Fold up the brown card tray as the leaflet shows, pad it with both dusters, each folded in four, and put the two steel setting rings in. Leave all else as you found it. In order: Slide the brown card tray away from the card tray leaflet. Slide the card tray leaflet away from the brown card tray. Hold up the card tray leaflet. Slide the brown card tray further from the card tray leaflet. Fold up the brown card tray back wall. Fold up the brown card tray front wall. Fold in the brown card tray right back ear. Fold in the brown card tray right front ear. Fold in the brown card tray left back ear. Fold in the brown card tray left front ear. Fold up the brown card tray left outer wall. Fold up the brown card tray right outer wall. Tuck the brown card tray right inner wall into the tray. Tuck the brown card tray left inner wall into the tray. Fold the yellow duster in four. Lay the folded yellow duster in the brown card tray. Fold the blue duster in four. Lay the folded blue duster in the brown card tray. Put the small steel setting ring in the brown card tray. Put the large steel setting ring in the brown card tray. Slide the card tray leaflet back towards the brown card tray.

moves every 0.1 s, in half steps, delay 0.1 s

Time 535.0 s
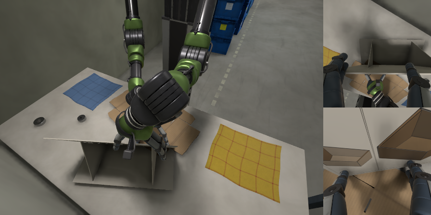C549 R485664331496586450401505516126t500425646i512574647m488574647e464591445 L481607295499600494401499516127t500575646i512426646m488426647e528580372

Lm500502501
Ri500489504
hold
hold
hold
Lt500500501
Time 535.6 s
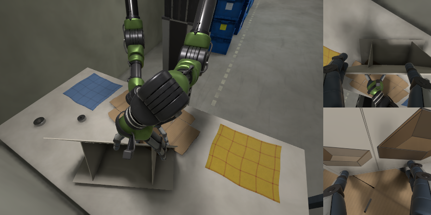C549 R485665331496586450401504516126t500425645i512574647m488574647e464591445 L481607295499600494401500516127t500575645i512426646m488426647e528580372

Lt500501500
hold
Lt500499500
Ri500488504
hold
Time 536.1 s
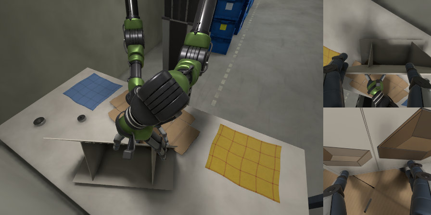C549 R485665331496586450401504516126t500425645i512574647m488574647e464591445 L481607295499600494401500516127t500575645i512426646m488426647e528580372

hold
hold
Lm500503500
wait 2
Ri500488504
Lm500501501
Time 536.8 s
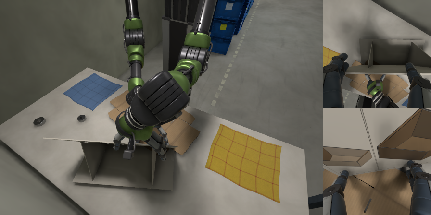C549 R485664331496586450401505516126t500425645i512574646m488574647e464591445 L481607295498600494401499516127t500575645i512426646m488427646e528580372

hold
Rt500505503 Lm500501501
Lm500501501
hold
hold
Rt500506502 Lt500501500
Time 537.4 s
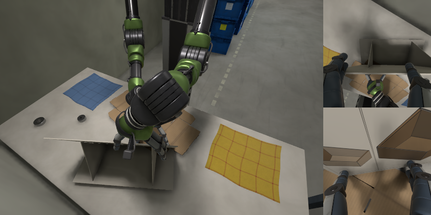C549 R485665331496586450401505516126t500424646i512574647m488574647e464591445 L481607295499600494401500516127t500575646i512426646m488425646e528580372

hold
hold
Rt500507502
hold
Lm500502501
hold
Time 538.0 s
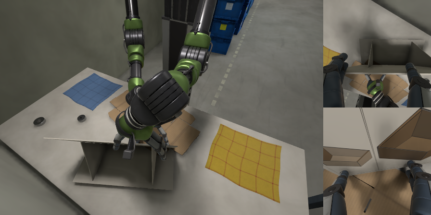C549 R485665331496586450401505516126t500425645i512574646m488574647e464591445 L481607295499600494401500516127t500576645i512426646m488426647e528580372

Lt500499500
Ri500487504 Lm500503501
hold
Rt500506503
hold
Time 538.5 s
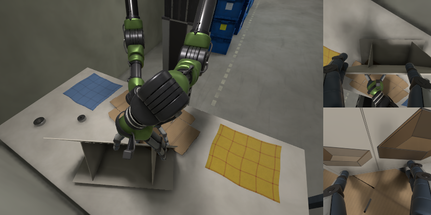C549 R485664331496586450401504516126t500425645i512573647m488574647e464591445 L481607295499600494401500516127t500575645i512426646m488426647e528580372

hold
hold
hold
hold
hold
hold
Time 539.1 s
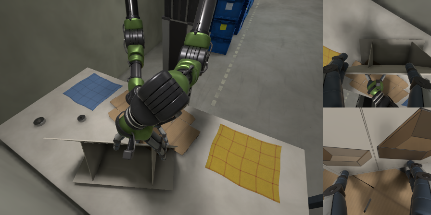C549 R485664331496586450401505516126t500425646i512573646m488574647e464591445 L481607295499600494401500516127t500575645i512426646m488426647e528580372

Lt500500501
Ri500489504
Lt500499501
Rt500506502
Ri500489504 Lm500502500
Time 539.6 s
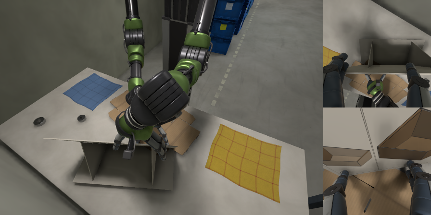C549 R485665331496586450401505516126t500425646i512573647m488574647e464591445 L481607295498600494401499516127t500576646i512426646m488426647e528580372

hold
Lt500498500
Lm500501501
Ri500489504
Lm500501501
hold
